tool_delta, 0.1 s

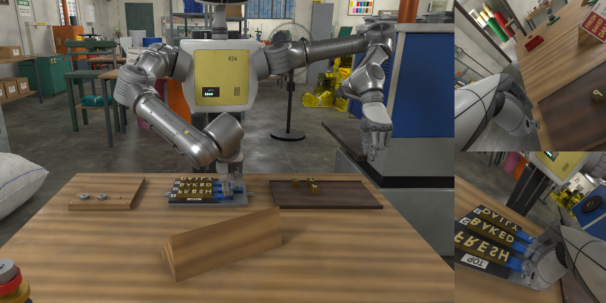R 3 435 887, 2 100 2, 19 -2 98, 27, tips 15 30 133, 26 73 135, 7 73 135, -11 46 62. L 419 346 947, 0 100 0, -6 0 100, 14, tips 15 -29 134, 16 -73 136, 7 -47 80, -11 -43 71. Base. Camera 478, 0 34 94, 100 0 0

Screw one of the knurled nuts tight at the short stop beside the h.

R499499499500503442502t500498501i499500500m500500501r500498507 L500500500t500500500i500500500m500500500r500500500 B500500500
